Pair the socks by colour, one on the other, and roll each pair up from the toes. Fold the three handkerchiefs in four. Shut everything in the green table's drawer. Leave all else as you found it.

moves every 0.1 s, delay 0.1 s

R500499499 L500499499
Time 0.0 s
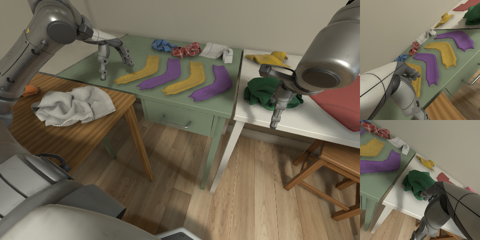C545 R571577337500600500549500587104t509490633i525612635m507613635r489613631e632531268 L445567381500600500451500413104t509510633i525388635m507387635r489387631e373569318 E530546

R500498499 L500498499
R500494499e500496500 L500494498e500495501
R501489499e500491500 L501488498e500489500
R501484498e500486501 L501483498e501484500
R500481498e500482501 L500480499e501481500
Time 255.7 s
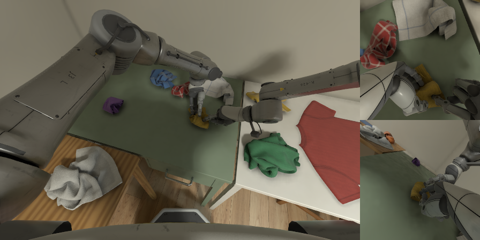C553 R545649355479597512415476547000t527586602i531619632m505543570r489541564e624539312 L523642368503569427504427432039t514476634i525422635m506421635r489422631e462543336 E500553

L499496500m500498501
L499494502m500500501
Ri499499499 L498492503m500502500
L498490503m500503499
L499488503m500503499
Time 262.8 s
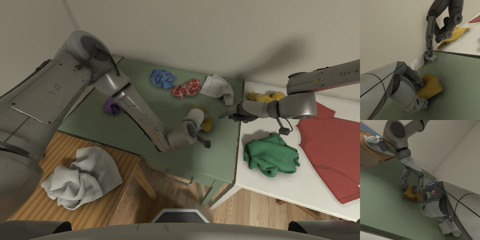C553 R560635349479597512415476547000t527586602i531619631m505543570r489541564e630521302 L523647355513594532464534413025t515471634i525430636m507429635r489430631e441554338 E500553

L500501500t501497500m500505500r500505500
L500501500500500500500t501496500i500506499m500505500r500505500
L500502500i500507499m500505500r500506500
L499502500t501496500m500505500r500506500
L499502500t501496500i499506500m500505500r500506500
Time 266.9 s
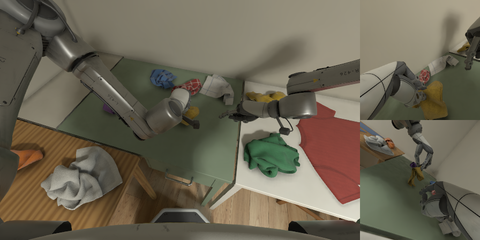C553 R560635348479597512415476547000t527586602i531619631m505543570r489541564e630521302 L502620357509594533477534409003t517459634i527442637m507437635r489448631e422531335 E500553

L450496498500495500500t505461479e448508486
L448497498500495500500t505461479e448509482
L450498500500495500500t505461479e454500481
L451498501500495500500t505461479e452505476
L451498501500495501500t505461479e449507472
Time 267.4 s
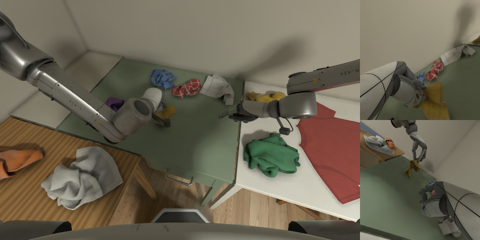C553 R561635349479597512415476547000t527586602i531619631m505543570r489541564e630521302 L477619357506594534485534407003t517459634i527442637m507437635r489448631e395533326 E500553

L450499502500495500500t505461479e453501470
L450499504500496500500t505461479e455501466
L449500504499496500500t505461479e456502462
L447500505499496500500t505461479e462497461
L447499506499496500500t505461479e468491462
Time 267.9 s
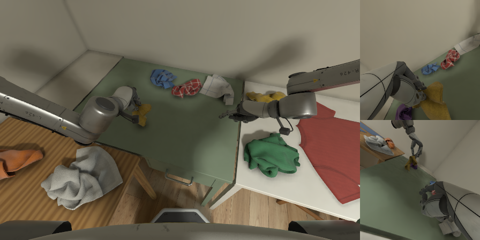C553 R561635349479597512415476547000t527586602i531619631m505543570r489541564e630521302 L450619359504594533492533406003t517459634i527442637m507437635r489448631e372533306 E500553

L448499507499496500500t505461479e470494461
L449499507499496500500t505461479e472499460
L450500507500496500500t505461479
L452500508500496500500t505461479
L456500508499496500500t505461479
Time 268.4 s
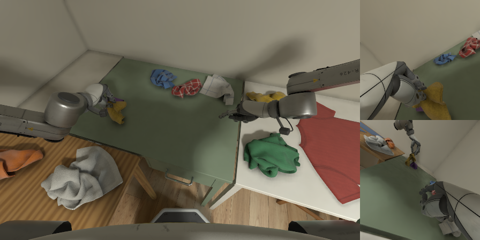C553 R561634349479597512415476547000t527586602i531619631m505543570r489541564e630521302 L423619364501595532498532405002t517458634i527442637m507438635r489448631e358531286 E500553

L460500508499496500500t505461479
L462500509499496501500t505461479e495493487
L463501511499497501500t505461479
L464502512499498500500t505461479
L465503511498498500500t505461479
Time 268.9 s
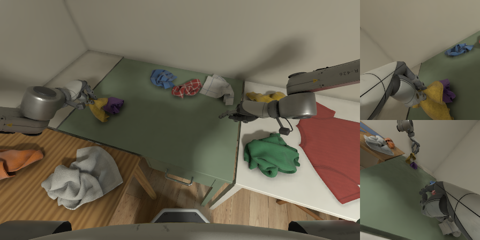C553 R561635349479597512415476547000t527586602i531619631m505543570r489541564e630521302 L402620370499596530503530405002t517458634i527442637m507438635r489448631e354529277 E500553

L468503510498497500500t505461479
L473504508499497500500t505461479
L481506504499497500500t505461479
L487507499498497500500t505461479
L495508493497498500500t505461479e502499504
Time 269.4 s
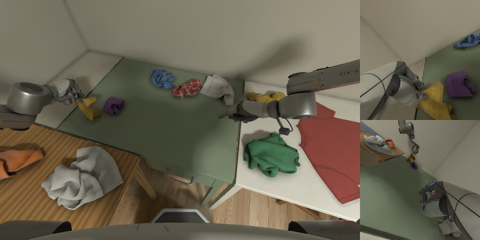C553 R561635349479597512415476547000t527586602i531619631m505543570r489541564e631521302 L389624373499597526508526404002t517458634i527442637m507438635r489448631e353530275 E500553

L500509489497499500500t505461479
L504510488497499500500t505461479
L505511487496499500500t505461479
L505511488496499500500t505461479
L503509490497499500500t505461479
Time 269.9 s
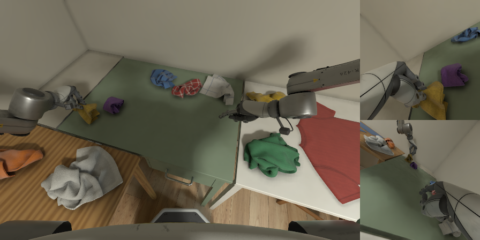C553 R561634349479597512415476547000t527586602i531619631m505543570r489541564e630521302 L390629367498598520510520402002t517458634i527442637m507438635r489448631e353530276 E500553

L502508491497500500500t505461479
L502507492497500500500t505461479
L502507493497500500500t505461479
L502506494497500499500t505461479
Lt505461479
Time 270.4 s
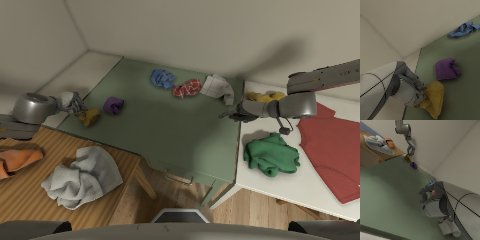C553 R561634349479597512415476547000t527586602i531619631m505543570r489541564e630521302 L391634363499599515510515402002t517458634i527442637m507438635r489448631e353531276 E500553

Lt505461479
Lt505461479
Lt505461479
Lt505461479
Lt505461479
L502499499t505461479
Lt505461479
Lt505461479
Lt505461479
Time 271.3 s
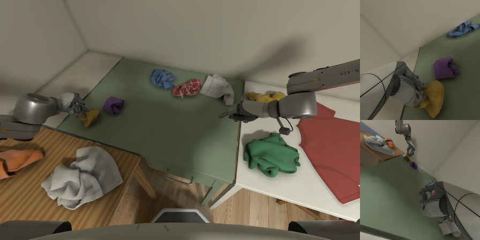C553 R561634349479597512415476547000t527586602i531619631m505543570r489541564e630521302 L391634363499599514510514402002t517458634i527442637m507438635r489448631e354531277 E500553

Lt505461479
Lt505461479
Lt505461479
Lt505461479
Lt505461479
L500498499497500500500t505461479
L500498501490500500500t505461479e504493508
L500498503484499499500t505461479
L501498503482499498500t505461479e513484522
L500497503482499498500t505461480e516483525
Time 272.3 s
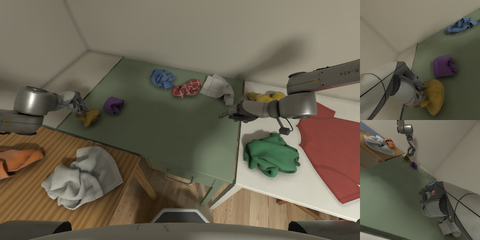C553 R561634349479597512415476547000t527586602i531619631m505543570r489541564e631521302 L391634363501600498511498401002t517458634i527442637m507438635r489448631e357526282 E500553

L500498503482499499500t505461480e518484527
L499498504483499499500t505461479
L499499504483499499500t505461479r500501500e523487532
L499499505482499499500t505461479e522494531
L500501505482499499500t505461479e521501530
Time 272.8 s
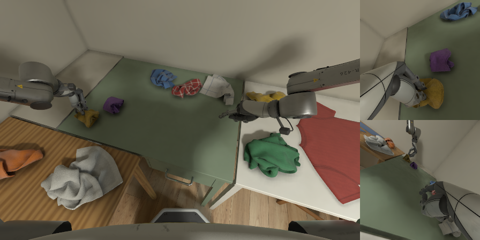C553 R561634349479597512415476547000t527586602i531619631m505543570r489541564e630521302 L391634364505594467511467406002t517458634i527443637m507438634r489448631e366519295 E500553

L500502506482499499500t505461480e520509530
L499503507482498499500t505461480e521515531
L499504509482498498500t505461480e523520532
L499505510483499498500t505461479e524525532
L500505509485499498500t505461479e522526527
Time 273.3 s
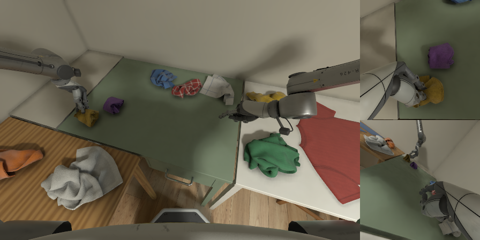C553 R561634349479597512415476547000t527586602i531619631m505543570r489541564e630521302 L390635367509578439511438422001t517458634i527443637m507439634r489449631e376526310 E500553

L500506507490499499500t505461479e518524522
L499507507494499499500t505461479e516520517
L498508507495499500500t505461479
L498509508496500500500t505461480
L499511508496500500500t505461480
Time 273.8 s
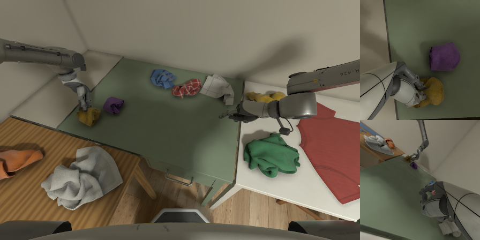C553 R561635348479597512415476547000t527586602i531619631m505543570r489541564e631521302 L390639372512567427511426434001t517458634i527443637m507439634r489449631e384537318 E500553

L499509506497499500500t505461479
L500504503t505461479
Lt505461479
Lt505461479
L500499498500500500500t505461479
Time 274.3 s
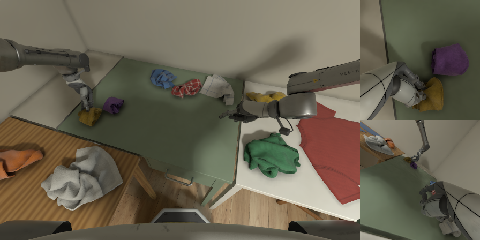C553 R561635348479597512415476547000t527586602i531619631m505543570r489541564e631521302 L390642374513565425511424436001t517458634i527443637m507439634r489449631e387542321 E500553

L500499499t505461479
Lt505461479
Lt505461479
Lt505461479
L500499499t505461479
L500500501499501500500t505461479
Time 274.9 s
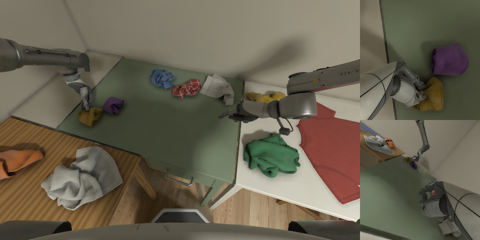C553 R561635348479597512415476547000t527586602i531619631m505543570r489541564e630521302 L390642374513565425511424436001t517458634i527443637m507439634r489449631e387542321 E500553

L500501503498502500500t505461479
L501502504497503500500t505461479
L501502504t505461479
L500501502499501500500t505461479
Lt505461479
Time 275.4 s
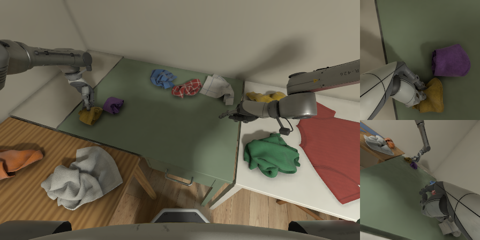C553 R561635348479597512415476547000t527586602i531619631m505543570r489541564e630521302 L389643376511562422509422439001t517458634i527443637m507439634r489449631e391547324 E500553

Lt505461479
Lt505461479
Lt505461479
Lt505461479
Lt505461479
Lt505462480m499509496r500499500
Lt502476489i495515493m499502498r500492501
Lt499502498i499494499m500490500r500482501
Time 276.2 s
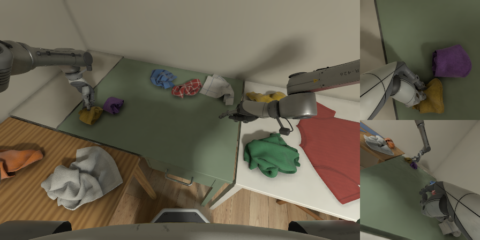C553 R561635348479597512415476547000t527586602i531619631m505543570r489541564e630521302 L389643376511562422509421439001t517458634i526443637m506439634r489448631e392547324 E500553

Lt497519500i500482500m500484501r500480501
Lt496522500i499481499m500485501r500487499
Lt497518501i499484499r500490499
Lt499505500i499494499m500497500r500493499
Lr500495500
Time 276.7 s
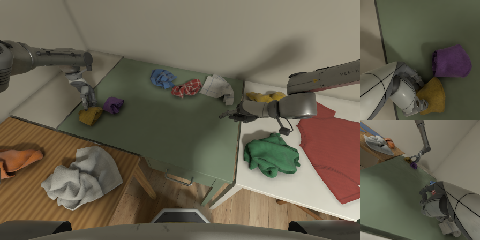C553 R561635348479597512415476547000t527586602i531619631m505543570r489541564e630521302 L389643376511562422509421439041t514479634i525421636m506423635r489424631e392547324 E500553

L500499498i500501500m500497501
Lt500499500
L500498497m501497501
L500497497
L501496497
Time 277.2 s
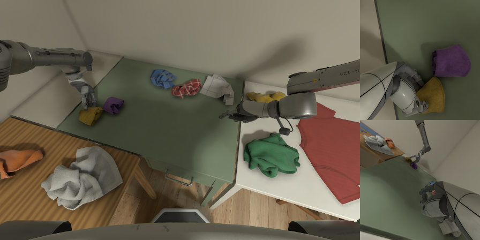C553 R561635348479597512415476547000t527586602i531619631m505543570r489541564e630521302 L389643376511562422509422439040t514477634i525421635m507421636r489421631e391546323 E500553

L501495498m500499500
L500495500m499501500
L500495502
L500494503
L500492504
